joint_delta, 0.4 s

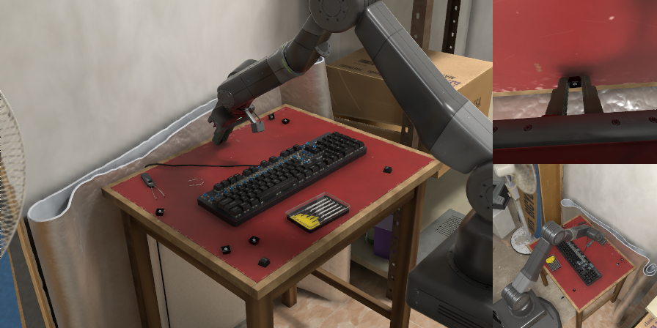R joints -8 57 66 -9 26 14, 792 24 18, 52 0 -86, -1 100 0, 18. Torso joints 323. Base. Camera -246 918 710, 63 -60 -49, -71 -71 -5

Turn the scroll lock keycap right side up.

R517518368613806233497 B500500500
